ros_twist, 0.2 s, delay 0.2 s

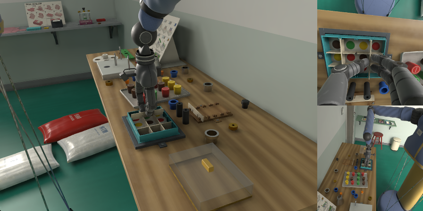R 513 -268 53, 3 9 -100, 30 95 9, 3, tips 0 -13 176, 15 12 178, -15 12 177. Camera 92 -931 460, 52 73 -45, 80 -59 -4

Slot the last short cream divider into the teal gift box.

twist: {linear: {x: 0.000, y: 0.000, z: 0.000}, angular: {x: 0.00, y: 0.00, z: 0.00}}
gripper: {position: 0.009}
thumb: {thumb_x: 0.000, thumb_y: -0.007, thumb_z: 0.000}
index: {index_x: 0.000, index_y: 0.000, index_z: 0.000}
middle: {middle_x: 0.000, middle_y: 0.000, middle_z: 0.000}
